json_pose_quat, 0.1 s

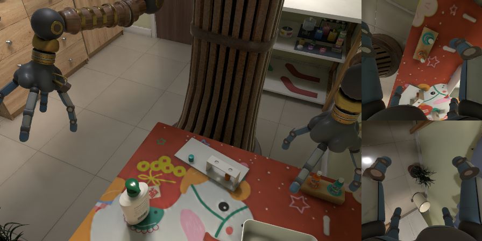R 707 -299 200, 50 -5 -87, 54 -76 35, 195, tips 0 -110 179, 110 0 179, 0 109 179, -110 0 179. L 381 478 119, 6 1 -100, 30 95 3, 185, tips 0 102 179, 146 0 158, 0 -103 179, -146 0 157. Base. Camera 1004 375 762, -63 -36 -69, -50 87 0
{"right": {"position": [0.707, -0.299, 0.200], "rotation": [0.111, 0.909, 0.328, 0.233], "gripper": 0.195, "thumb": [0.000, -0.110, 0.179], "index": [0.110, 0.000, 0.179], "middle": [0.000, 0.109, 0.179], "ring": [-0.110, 0.000, 0.179]}, "left": {"position": [0.381, 0.478, 0.119], "rotation": [0.029, 0.151, 0.988, 0.008], "gripper": 0.185, "thumb": [0.000, 0.102, 0.179], "index": [0.146, 0.000, 0.158], "middle": [0.000, -0.103, 0.179], "ring": [-0.146, 0.000, 0.157]}, "base": [0.000, 0.000, 0.000]}

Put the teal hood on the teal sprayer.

{"right": {"rotation": [0.111, 0.909, 0.327, 0.233]}, "left": {"position": [0.391, 0.444, 0.118], "rotation": [0.093, 0.167, 0.981, 0.025], "gripper": 0.169, "thumb": [0.000, 0.094, 0.179], "middle": [0.000, -0.092, 0.179], "ring": [-0.146, 0.000, 0.158]}}
